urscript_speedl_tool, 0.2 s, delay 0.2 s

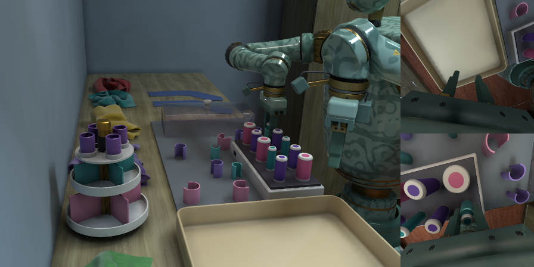R 239 454 1214, 0 100 0, -22 0 97, 28. L 268 310 703, -1 100 -1, 41 1 91, 37. Base. Camera 1331, 1 36 93, 100 -4 0

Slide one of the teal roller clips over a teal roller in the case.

speedl(in_tool([0.000, 0.000, -0.036, 0.00, 0.00, 0.00]), a=5) # right
rq_move(155) # right
speedl(in_tool([0.000, 0.000, 0.000, 0.00, 0.00, 0.00]), a=5) # left
rq_move(169) # left
set_base([0.000, 0.000, 0.00])
